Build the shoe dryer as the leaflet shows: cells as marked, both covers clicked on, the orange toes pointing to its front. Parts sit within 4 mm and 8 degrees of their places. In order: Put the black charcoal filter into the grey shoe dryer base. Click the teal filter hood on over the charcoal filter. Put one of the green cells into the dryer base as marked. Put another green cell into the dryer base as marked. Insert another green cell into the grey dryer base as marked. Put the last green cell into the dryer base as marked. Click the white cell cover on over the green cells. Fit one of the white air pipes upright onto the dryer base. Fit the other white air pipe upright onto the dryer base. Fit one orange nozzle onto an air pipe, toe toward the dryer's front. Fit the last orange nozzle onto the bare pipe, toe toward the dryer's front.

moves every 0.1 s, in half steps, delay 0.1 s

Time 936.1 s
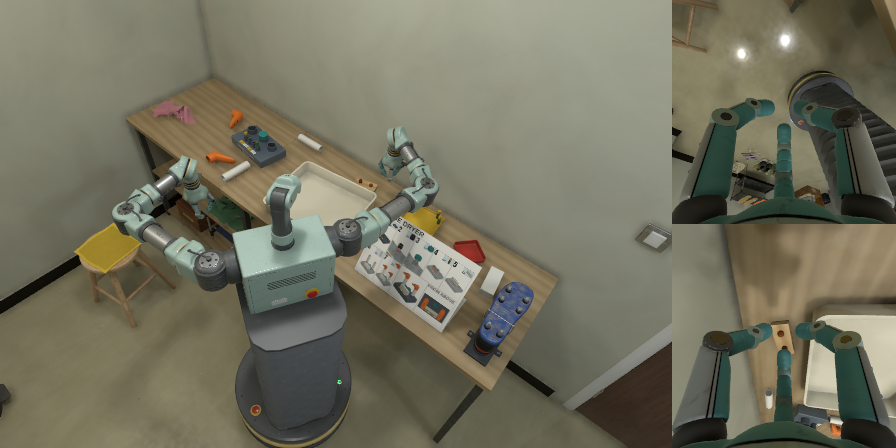C549 R582814600503599515406508468032t500476646i521512646m479512646e596763523 L379822547507600500585494553026t500521646i518490647m482490647e343764484

R619526448499546502500
R617530447499546502500
R617534447500546502500
R617538447500546502500
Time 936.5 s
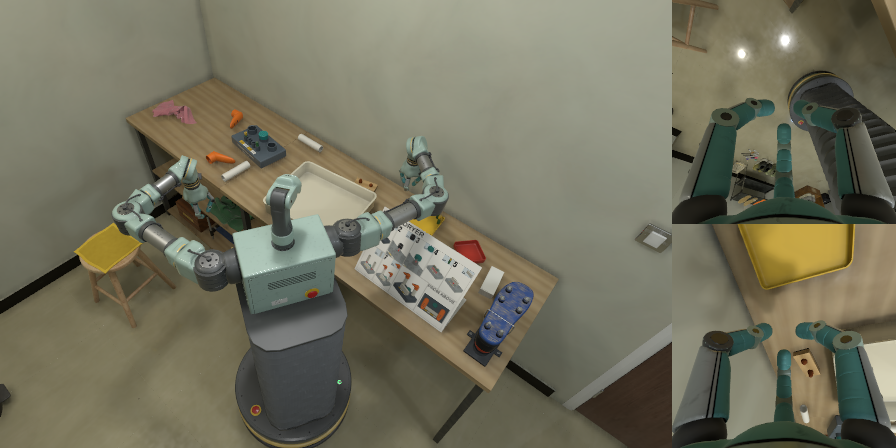C549 R602820592505599513400506495032t500476646i521512646m479512646e602764513 L379822548507600500585494553026t500521646i518490647m482490647e343764484

R617540449500546502500
R616542451500546502500
R610546453500544500500
R601544457502542500500
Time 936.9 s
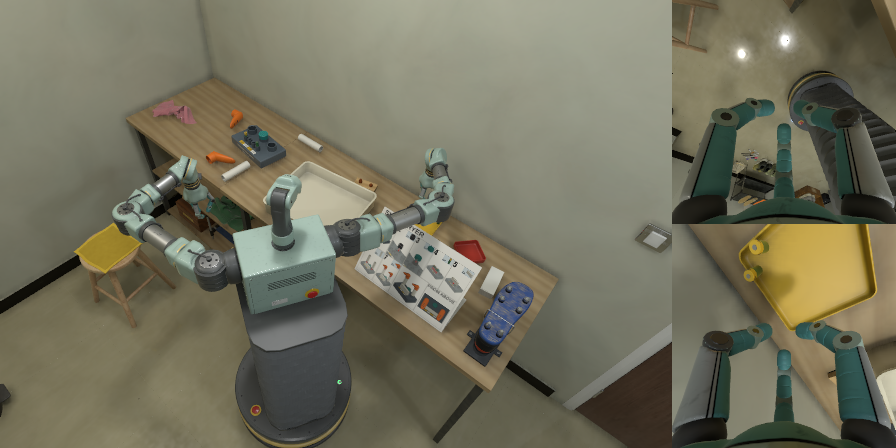C549 R623828583507599511403504523032t500476646i521512646m479512646e605764507 L379822548507600500585494553026t500521646i518490647m482490647e343764484

R582538464502534500500
R559528473502526500500
R533514484
hold
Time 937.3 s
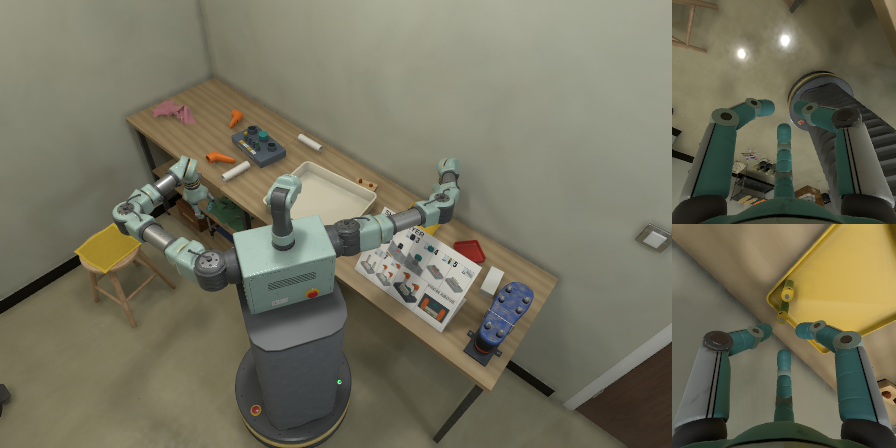C549 R635834579509599511408504539032t500476646i521512646m479512646e605765506 L379822548507600500585494553026t500521646i518490647m482490647e343764484

R501498496
R497496497500500500500
hold
R499496496
R496500491
R492504485
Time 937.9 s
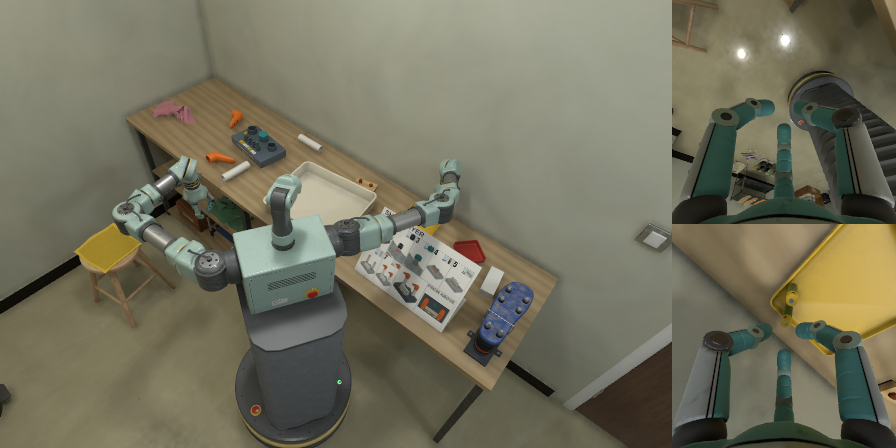C549 R635834578509599511408504540032t500476646i521512646m479512646e605765506 L379822548507600500585494553026t500521646i518490647m482490647e343764484

R495516487
R499526494
R502534500
R500534502
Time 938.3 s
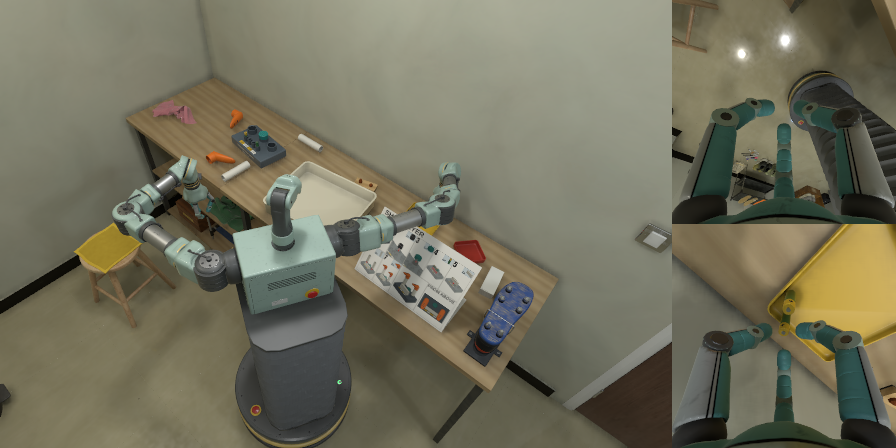C549 R635839577509599510408504540032t500476646i521512646m479512646e606765506 L379822547507600500585494553026t500521646i518490647m482490647e343764484

R500530502
R502524500
L499496496
R500504498
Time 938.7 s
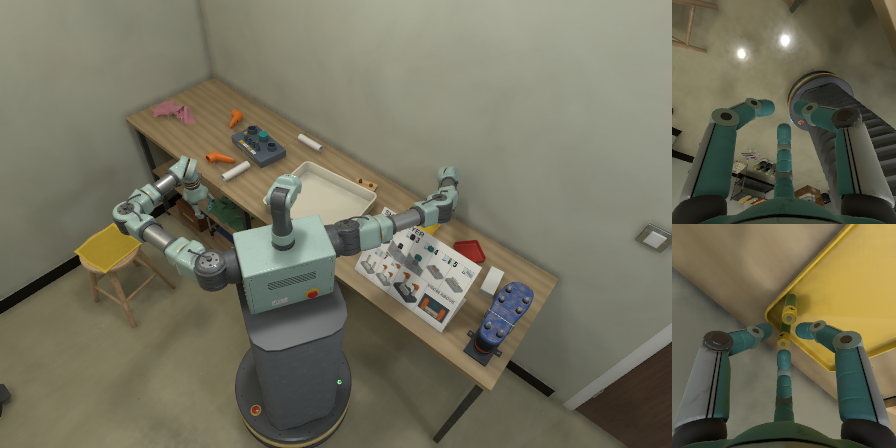C549 R635843577509599510408504540032t500476646i521512646m479512646e605767507 L379822548507600500585494553026t500521646i518490647m482490647e343764484

hold
hold
hold
Rt500504500i498499500m503498500
Ri497499500m504498500
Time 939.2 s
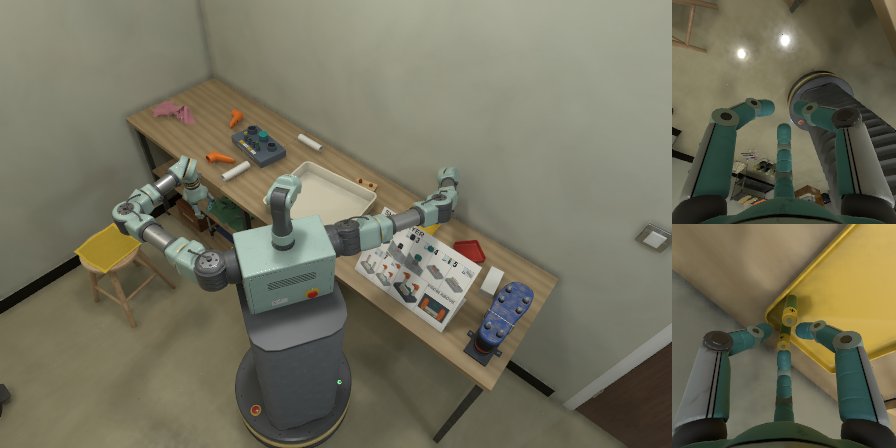C549 R636844578509599511408504540032t500476646i521512646m479512646e605767508 L379822548507600500585494553026t500521646i518490647m482490647e343764484

Rt500504500m504498500
Rt500504500i497499500m504498500
Rt500504500i497498500m504498500
Rt500504500m504497500
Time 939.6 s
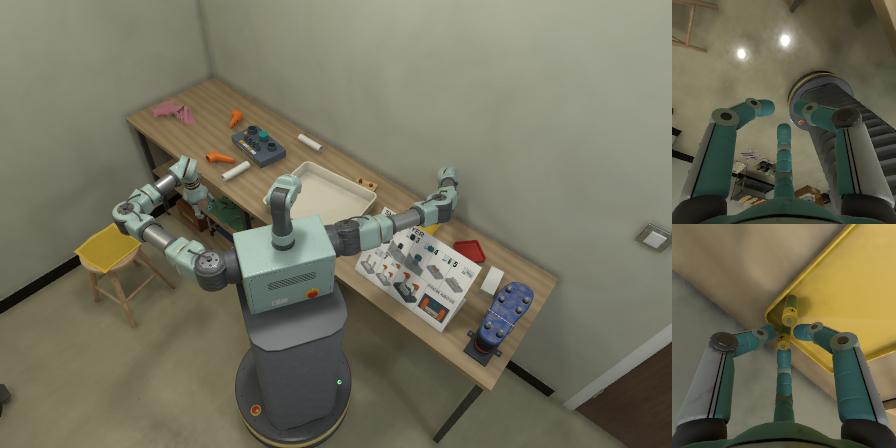C549 R635844578509599511408504540021t500483646i517510646m484509646e605767508 L379822548507600500585494553026t500521646i518490647m482490647e343764484

Rt500504500i497498500m504497500
Rt500504500i497498500m504497500
Rt500504500i497498500m504498500
Rt500504500i497498500m504498500
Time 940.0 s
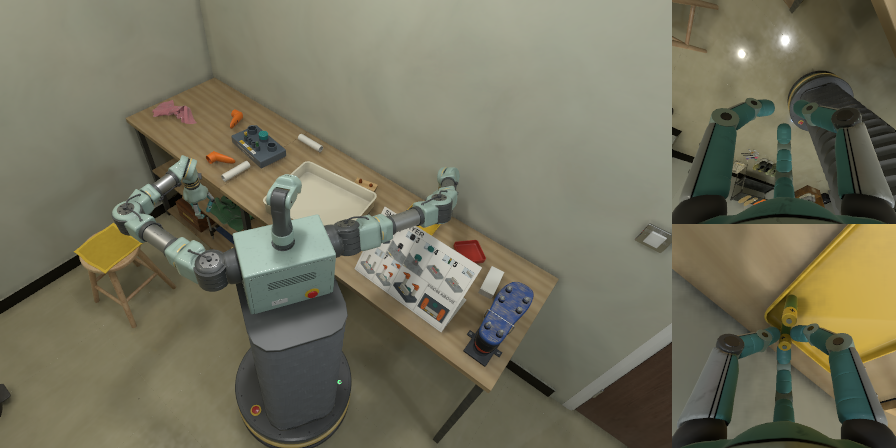C549 R635844578509599511408504540013t500487646i515508646m488507647e605767508 L379822548507600500585494553026t500521646i518490647m482490647e343764484

Rt500499500i500501500m501500499
Rt500507496i491495495m510494494
Rt500515491i481489488m520489486
Rt500520488i475486482m525485481
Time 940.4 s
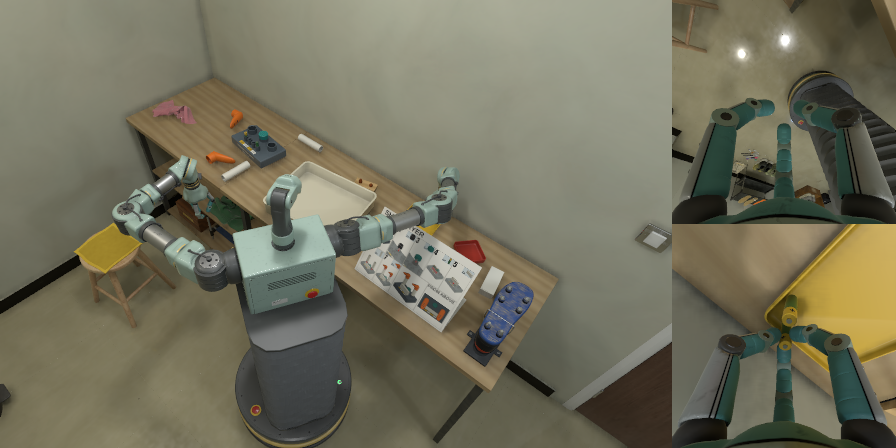C549 R636844578509599511408504540009t500489646i513507646m490506646e605767508 L379822548507600500585494553026t500521646i518490647m482490647e343764484

Ri476486483m524486482
hold
hold
R497486497
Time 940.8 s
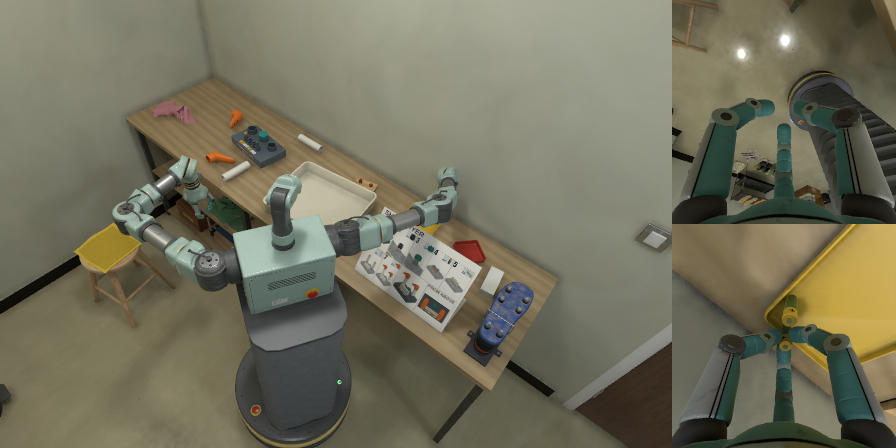C549 R635844578509599511408504540008t500489645i513507645m491505645e605767508 L379822548507600500585494553026t500521646i518490647m482490647e343764484

R499474496
R500458498
R495444497
R479430497500492500500
